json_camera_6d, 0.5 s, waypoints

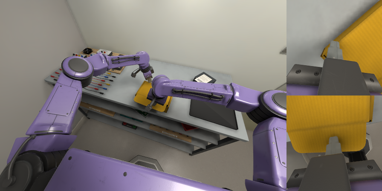R 66 47 605, -6 41 91, 91 39 -12, 0. L 50 -110 750, 28 49 83, 24 80 -55, 0. Base. Head 13 53. Camera 1476, 0 -60 -80
{"right": {"position": [0.066, 0.047, 0.605], "rotation": [0.407, -0.821, 0.400, 0.912, 0.394, -0.119], "gripper": 0.000}, "left": {"position": [0.050, -0.110, 0.750], "rotation": [0.930, -0.351, -0.112, 0.236, 0.801, -0.551], "gripper": 0.000}, "base": [0.000, 0.000, 0.000], "head": [0.219, 0.925]}

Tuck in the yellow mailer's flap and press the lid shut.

{"right": {"position": [0.041, 0.089, 0.656], "rotation": [0.408, -0.818, 0.405, 0.911, 0.394, -0.122], "gripper": 0.000}, "left": {"position": [0.050, -0.106, 0.757], "rotation": [0.931, -0.349, -0.108, 0.236, 0.799, -0.553], "gripper": 0.000}, "base": [0.000, 0.000, 0.001], "head": [0.217, 0.923]}
